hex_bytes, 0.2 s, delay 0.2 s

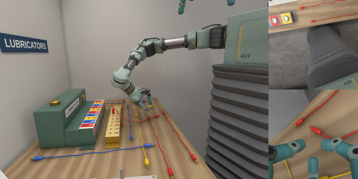R 67 301 840, 61 72 33, -64 69 -34, 28, tips 0 -23 146, 19 11 146, -19 11 146. L 195 -134 488, 0 100 0, -41 0 91, 142, tips 0 82 147, 71 -41 147, -71 -41 147. Base. Camera 384, -1 23 97, 100 3 0

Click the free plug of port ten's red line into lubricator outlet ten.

8007FF7F88097F4805CBD8008008008008008008008008007FA8057FE800800800000800800800800800800800800800800800800
